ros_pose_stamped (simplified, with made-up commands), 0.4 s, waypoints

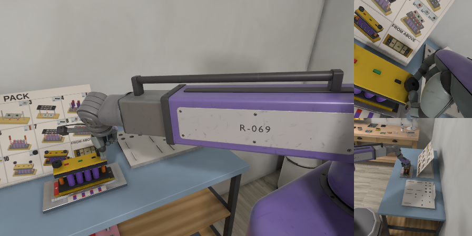R 602 332 921, -1 0 -100, 97 -23 0, 2, tips 13 31 104, 18 64 104, 7 31 72, -8 28 66, -17 31 57. Base. Camera -9 409 1317, 79 -45 -42, -50 -87 0
pose: {position: {x: 0.6019, y: 0.3325, z: 0.9210}, orientation: {x: -0.783, y: -0.621, z: 0.003, w: 0.000}}
gripper: {position: 0.0018}
thumb: {thumb_x: 0.0127, thumb_y: 0.0307, thumb_z: 0.1041}
index: {index_x: 0.0182, index_y: 0.0637, index_z: 0.1040}
middle: {middle_x: 0.0066, middle_y: 0.0312, middle_z: 0.0720}
ring: {ring_x: -0.0080, ring_y: 0.0280, ring_z: 0.0661}
little: {little_x: -0.0166, little_y: 0.0307, little_z: 0.0571}
base: {forward: 0.0000, left: 0.0000, turn_left: 0.000}

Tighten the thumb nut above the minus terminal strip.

pose: {position: {x: 0.6010, y: 0.3347, z: 0.9210}, orientation: {x: -0.859, y: -0.513, z: 0.002, w: -0.001}}
gripper: {position: 0.0000}
thumb: {thumb_x: 0.0209, thumb_y: 0.0482, thumb_z: 0.0938}
index: {index_x: 0.0219, index_y: 0.0472, index_z: 0.0933}
middle: {middle_x: 0.0066, middle_y: 0.0319, middle_z: 0.0704}
ring: {ring_x: -0.0080, ring_y: 0.0291, ring_z: 0.0627}
little: {little_x: -0.0160, little_y: 0.0303, little_z: 0.0578}
base: {forward: 0.0002, left: -0.0001, turn_left: 0.000}
